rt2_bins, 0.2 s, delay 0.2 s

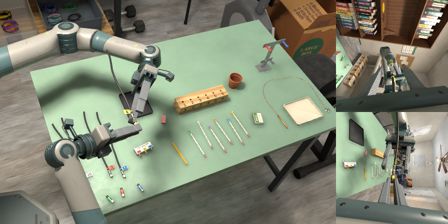R 622 -3 1109, 86 39 -32, 39 -10 92, 11. L 632 50 1113, -37 -93 -4, 26 -15 96, 66. Camera 473 -627 2071, 22 56 -80, 97 -22 11

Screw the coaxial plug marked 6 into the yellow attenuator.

0 128 128 128 128 128 128 255 127 126 127 123 149 132 124
